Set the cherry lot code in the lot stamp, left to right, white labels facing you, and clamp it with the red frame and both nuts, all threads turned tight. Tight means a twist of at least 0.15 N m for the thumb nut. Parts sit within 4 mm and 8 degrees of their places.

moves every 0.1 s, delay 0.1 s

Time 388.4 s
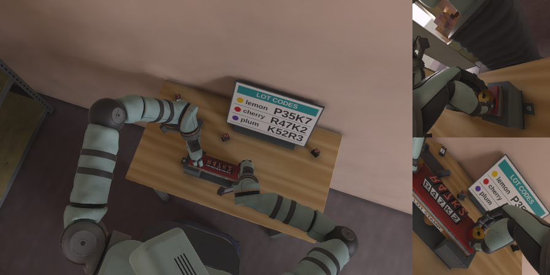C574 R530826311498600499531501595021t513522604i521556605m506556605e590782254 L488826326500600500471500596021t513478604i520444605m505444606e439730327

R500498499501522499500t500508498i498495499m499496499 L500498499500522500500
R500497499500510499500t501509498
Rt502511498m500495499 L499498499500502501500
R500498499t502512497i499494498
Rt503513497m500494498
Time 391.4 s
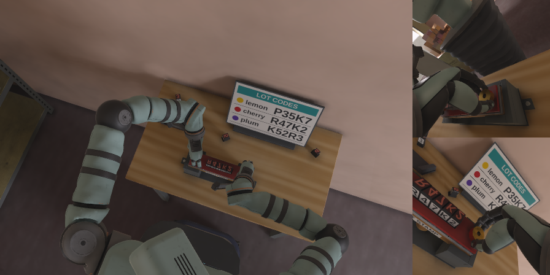C574 R530826311499600500542500591019t509523604i521555605m506556605e587784255 L489826326500600500483500599020t515477604i520444606m504445605e441731327

hold
R501498499500503500500t510525491 L499499499501502500500
R501498500500505500500 L499499499501504500500
R501498500500505500500 L499498499500505500500
R500498499500506500500 L499499499500506500500
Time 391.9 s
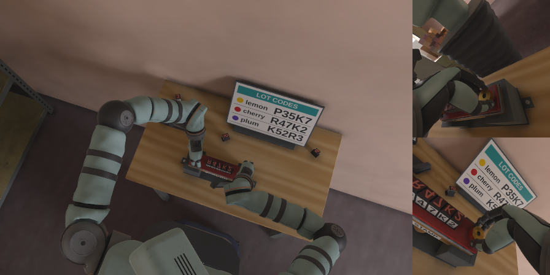C574 R530826311499600500548500588019t510523604i521555605m505556605e585785256 L489826326500600500488500599020t515477604i520444606m504445605e443731327

R500498499500506500500 L499499499500506500500t497476491
R500498499500506499500 L499498499500506500500
R500498499500506499500t510526490i497488496 L499499499500506500500
R500498500500506500500 L499499499500506500500e508498497
R500498500500506500500 L499498499501505500500
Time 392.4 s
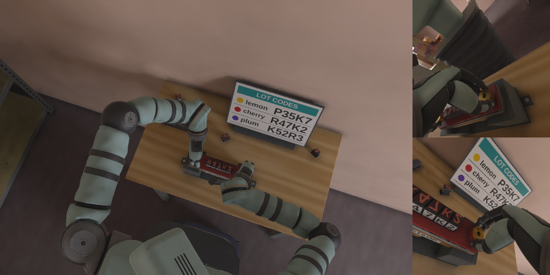C574 R530826311500600500557500582019t510523604i521555605m505556605e582788256 L489826325500600499499501600020t515477604i520444606m504445605e446731326

R501498499500505500500 L499498499501505501500t495476490
R500498499500503500500t511526490 L499499499500504500500
R500498500500502500500
hold
hold
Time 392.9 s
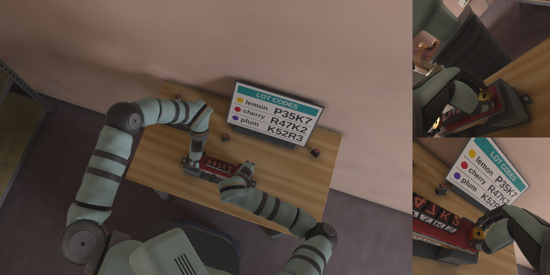C574 R530826311499600500561500579019t510523604i521555605m505556605e581789256 L489826325500600500505500600020t515477604i519444606m504445605e447731326

R500498499500499500500t509520493i497491497m499491496 L499498499500499500500t496482494i499511497m501508497
R500498499500497500500t503507499i499497499m500497499 L499498499500497500500t498494498i500504499m501503499
R500498499500496499500t500499500i500501500m500501500 L499499499500496500500t500501500i500499500m500499500
R500498499500493499500t500499500 L499499499501494500500t500501500i500499500
R500498499500488500500t500499500i500502500m500502500 L499498499501488500500t500502500i500498500m499498500
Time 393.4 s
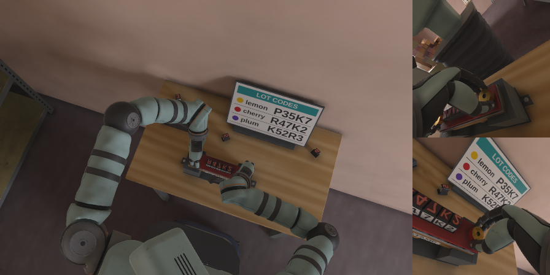C574 R530826311500600500557500582023t510521605i521556605m505557605e582788256 L489826326500600500499500600023t515478604i520443606m504444605e446731326

R500499499500481501500t501499500i500502500m500503500 L499498499500481500500t500502500i500498500m500498500
R499499499500468500500t501494500i500506500m500506500e527474494 L499499499500469500500t500505500i500495500m500495500
R499498500501458500500t502494499m500504500 L500499499500458500500t499504500m501495500
R500498499501458501500t502496500i499503500 L500498499500459500500t498503500i500497500
R500498499500465501500t502506500i499496500m500497500 L499498499500466499500t498497500i500505499m502503500
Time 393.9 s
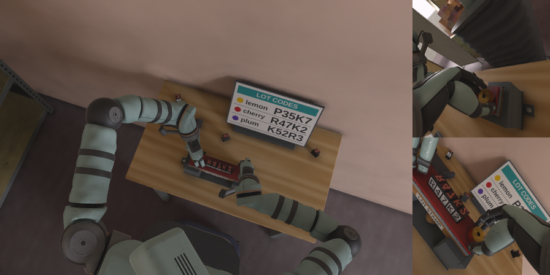C574 R530826312500600500506500600034t511516604i521562605m505562605e593778253 L489826326499600500447499585032t514483604i520438606m504439605e435729328

R500498499500482500500t501506500m500496500 L499498499500482499500t499495500i500507499m501505500
R499498499500497500500t501506500i500495500m500496500 L499498499500497500500t499495500i500506500m501505500
R499499499500502501500t500505500i500495500m500496500 L500499499500503500500t500496500i500504500m500505500
R500499499500502501500t500499500i500495500m500496500 L500499499500504500500t500501500i500499500m500505500
R500499499500502500500t500499500i499500500m500496500 L499499499500503500500t500496499i500503499m500502499
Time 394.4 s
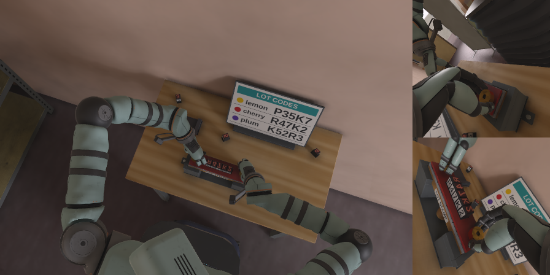C574 R530826311499600500485500599024t512520605i520557605m505557605e598772251 L489826325500600500431500572024t513480604i520443606m505444606e429727328

R499499499500504500500t501506498i499497499m500499499 L499499499500504500500t501485496i499507498m500506497
R499499499500510500500t501517496i499493498m500495498 L499499499500509500500t501481495i499510498m500507497
R499499499500517500500t502520494i499491497m500494497 L499499499500517500500t501483495m500508497
R500498499500526500500e485515510 L500499499500526500500t501483495i499510498m500508497
R500498499500532499500t504519494i498490497m500492497 L500499499500532500500t500482495i498511497m500509497
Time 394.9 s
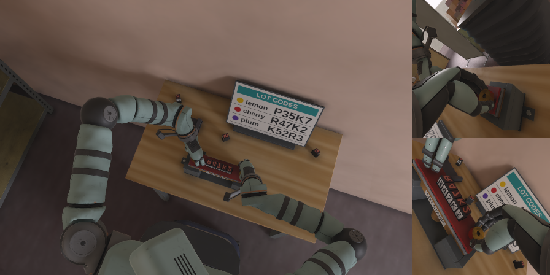C574 R530826311499600500506500600021t511523604i521556605m505556605e596775251 L489826325500600500447500585021t515477604i520443606m505444605e432728328

R500498500500529499500t505521494i498488497m499490497 L499499499500529500500t497480493i498512496m500510496
R500498500500522500500t508523492i497487496m499489496 L498499499500522500500t496478492i498514496m500511496
R499498499500512500500t509524491 L499498499500512500500t494477491i499514495
Rt510524491
Rt511524491 L498499499t493477491
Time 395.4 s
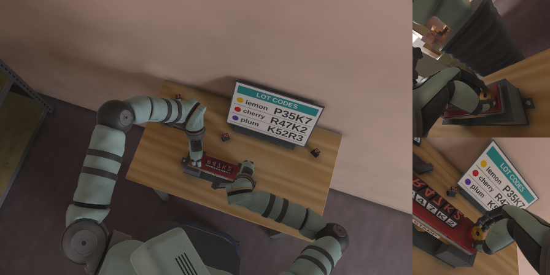C574 R530826311499600500543500590018t507524604i521555605m505554604e587784255 L489826326500600499484501599019t519477604i520444605m505446605e441731327

hold
R500498500500501499500
R500498500500503499500 L498499499501503500500t492477491i498513496
R499498500500505500500t512524491i497487496 L498499499501505500500
R499498500500506500500 L498499499500506501500
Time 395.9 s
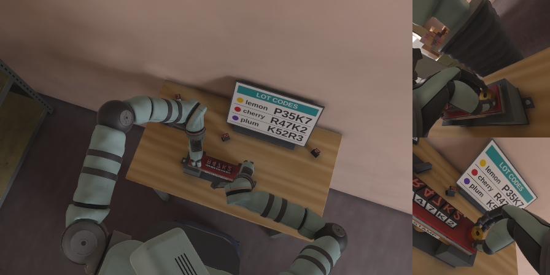C574 R530826311500600500545500589018t507524604i521555605m505554604e586784256 L489826326500600500486500599019t518477604i520444605m505446605e442731327

R499498500500506500500t513524491 L498499499500506501500t491477491
R499498500500506500500 L498499499500506500500
R499498500500506500500t515525490 L498499499500506500500
R499498499500506500500 L498499499500506500500t490477491
R499498499500506500500 L498499499501506500500
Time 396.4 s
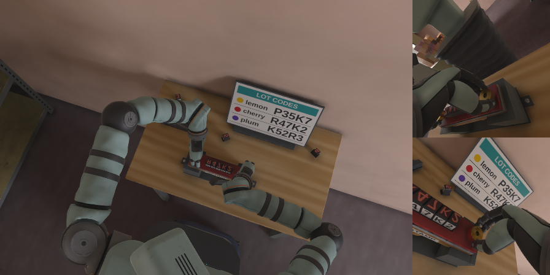C574 R530826311499600500555500584018t507524604i521555605m505553604e583787256 L489826326500600499497501600020t518477604i520444605m504446605e444732327

R499499500500507500500t516525490i496486495 L498499499501506500500
R499499500500507499500 L498499499500506500500t489477491i499513496
L498499499500504500500
Rt516524490m500495498
R496498501
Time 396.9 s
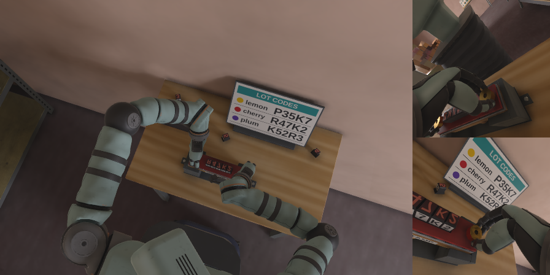C574 R531826311500600500561500579016t509524604i519555605m505551603e581789256 L489826325500600500504500600020t517477604i520444605m504446605e446732326

hold
R498498500500500500500
hold
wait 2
R496498501500499500500t512521492i499486495m500498499 L499499499500500500500t490480492i499511497m501508496
R496498502500498500500t506509498i499494499m500499500 L499499499500498500500t495491498i500505499m500503499
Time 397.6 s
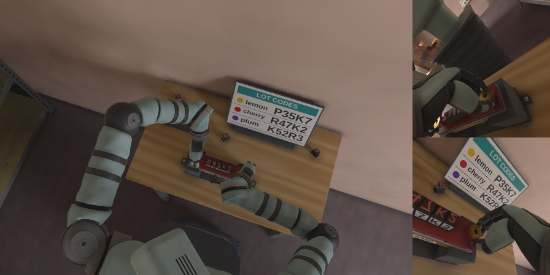C574 R531826311500600500561500580016t510524604i519556605m505550603e582789256 L489826325500600500504500600020t516477604i520444605m504446605e446732326

R496498502500496501500t500499500i499500500m500501500 L498499499500496500500t500501500i500499500m500499500
R496498501500493501500t500499500i499501500 L498498499500494500500t500501500
R496498501500488500500t501499500i500502500m500502500 L499499499500488500500t500501500i500498500m500498500
R496498501500481500500t502498500i500502500m500503500 L498499499500481500500t499501500i500497500m500497500
R496499500500468500500t502496500i500504500m501505501 L498499499500469500500t499504500i500495500m500494500
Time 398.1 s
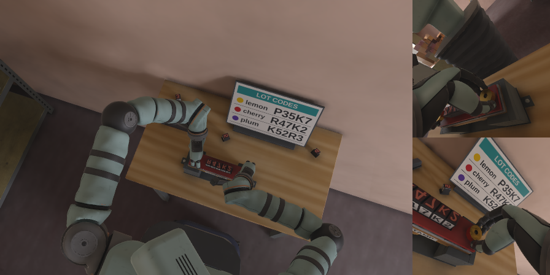C574 R531826311500600500551500586020t509522604i519557606m505551603e585786256 L489826325499600500491500600024t517480605i520442605m505445605e443731327

R497499499501458500500t503494500i500505500m501509501e531468490 L498499499501459499500t498504500m500494500
R498498499501459501500t503495500i501503499m501510501 L498498499501459499500t497503500i500498500
R499497499500466501500t502503501i501495500m500504502 L499497499500466500500t497496500i500504500m501503500
R500497499500482500500t501505501i501495500m500502501 L499498499499482500500t498494500i500505500
R500499499500497500500m500501500 L499499500500497499500t499494500i500505500m501505500
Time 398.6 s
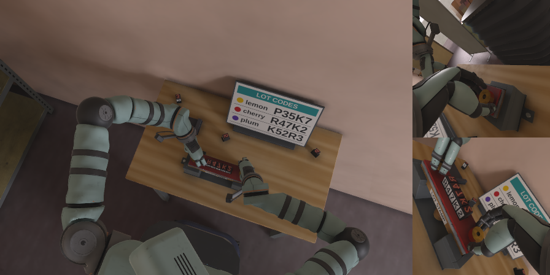C574 R530826312500600500487500599033t512516604i520561605m506562605e598772251 L489826325499600500432499573032t514483605i520439605m505439605e429728328

R500499500500503501500t500506500i500494500m500501500 L500499500500503499500t499495500i500506500m500505500
R500499499500503501500t500502500i500499500m500499500 L500499499500503500500t499500500i500506500m500505500
R500499499500502500500t501510497i499495498m500495499 L500499499500503500500t500495499i499503499m500502499
R500499499500503500500t502518494i498492497m499491497 L500499499500504500500t501484495i498506498m500505497
R500499499500510500500t502524491i498488496m499489496 L499499499500510500500t502474491i498509496m499509495
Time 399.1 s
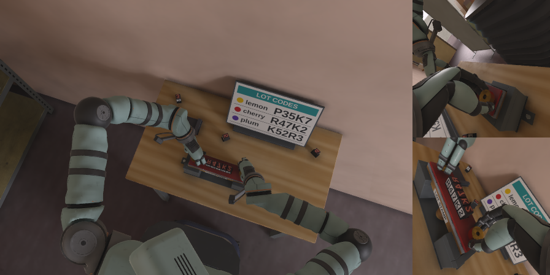C574 R530826312499600500486500599025t513521605i520557606m506561605e598772251 L489826325500600500432500573023t513480605i521445606m505444606e428728328

R499499500500517500500t502523491i498487496 L499499499500517500500t502473490i498511496m499510495
R499499500500526500500t503524491i498486496m500493498 L500499499500526500500i498513496m499512496
R500498500500533500500 L500498499500533500500t500476491
R501498500500530499500t507523492e478518511 L500498499500529500500t497476491i499514496m501511496
R501498500500522499500i497488496 L499499499501521500500t494476491
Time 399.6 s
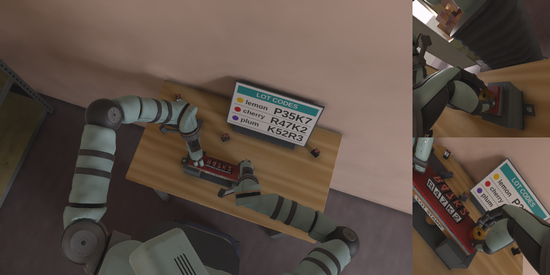C574 R530826311499600500524500597019t507524604i521555605m505557604e591781253 L489826325500600500465500594019t519476604i519443605m504446605e436731328

R501498500500512499500t512523491m500492497 L498498499501512501500
R501498499500505499500 Lt491477491
Rt514524491 L499499499500501500500
Lt489477491
hold
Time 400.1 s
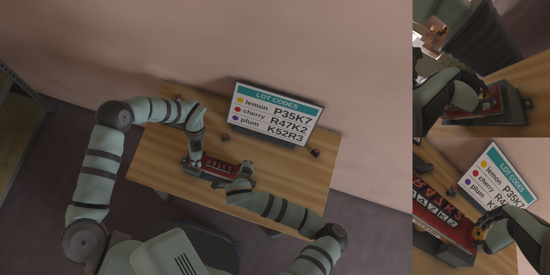C574 R530826311500600500543500590018t507525603i521555605m506556603e586784255 L489826326500600500483500599018t521476604i520444605m504446605e440732327

Rt514523491i497487496 Lt488477491
hold
Lt487476490
Rt515524491i497486495m499494498 L498499499
Lt485476490
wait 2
R499498500500495500500t508513497i498493498m500498499 L499499499500496500500t495488496i499506498m501505498
